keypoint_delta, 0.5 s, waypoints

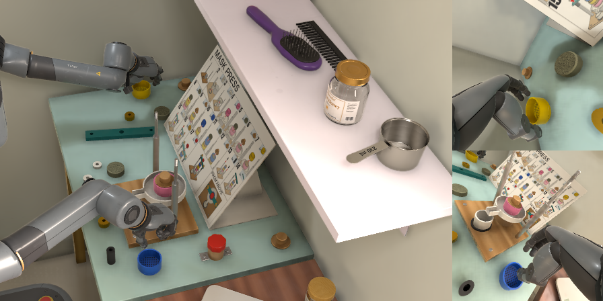R -74 1268 1046, -1 100 0, 72 0 70, 36, tips 17 20 123, 26 73 125, 6 73 124, -13 41 66. L -159 1314 1686, -23 88 41, -87 0 -49, 68, tips 17 -4 124, 27 -89 125, 6 -89 124, -13 -40 66. Base. Camera 1350, 5 68 73, 100 -8 0

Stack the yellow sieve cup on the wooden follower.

R500500500t500500500i500500500m500500500r500500500 L500518500504499503496499499t500500500i500500500m500500500r500500500 B500500500
